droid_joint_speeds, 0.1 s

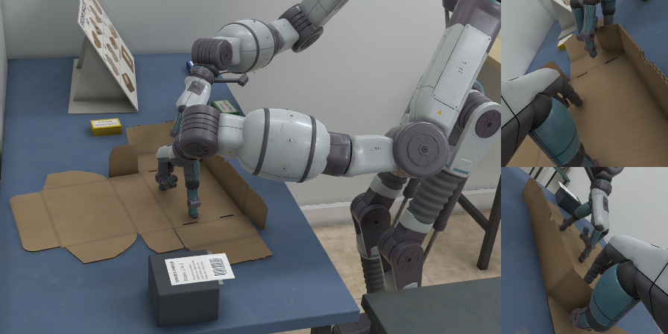R joints 35 29 -41 101 46 -45 -24, 662 -10 46, 29 14 -95, 48 83 28, 31, tips 21 22 154, 21 94 155, 8 54 93. L joints 41 23 -21 78 62 -78 -58, 718 180 20, 1 -2 -100, -33 94 -2, 79, tips 21 12 151, 22 -121 155, 8 -54 93. Torso joints 543. Base. Camera 1015 1541 877, -28 -83 -49, -95 29 6

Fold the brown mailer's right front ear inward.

[0.51, -0.22, -0.31, -0.51, 0.72, -0.39, -0.59, 0.75, 0.000, 0.000, 0.000, 0.000, 0.000, 0.000, 0.000, 0.000, 0.000, 0.00, 0.00, 0.00, 0.00, 0.00, 0.00, 0.00, 0.46, 0.000, 0.000, 0.000, 0.000, 0.000, 0.000, 0.000, 0.000, 0.000, 0.000, 0.000, 0.000, 0.00]
